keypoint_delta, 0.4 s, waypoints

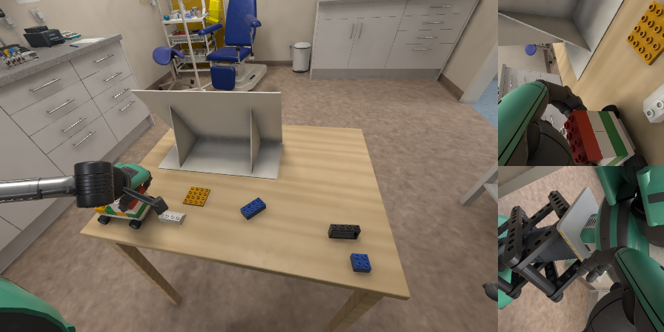R 211 249 27, -43 88 21, -44 0 -90, 76, tips 15 1 124, 24 92 125, 6 92 125, -10 40 66, -21 39 60. L -326 408 349, -48 87 10, -17 2 -99, 57, tips 10 -10 124, 23 -82 125, 5 -83 125, -10 -43 56, -22 -42 51. Base. Head 20 32. Camera 488, -5 68 74, 100 7 0

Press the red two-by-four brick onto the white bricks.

R500500502502499504498499496t500500500i500500500m500501500r500500499l500500499 L496499502507501508501503484t500501500i500499500m499500500r500501500l500500500 B500500500 E499500
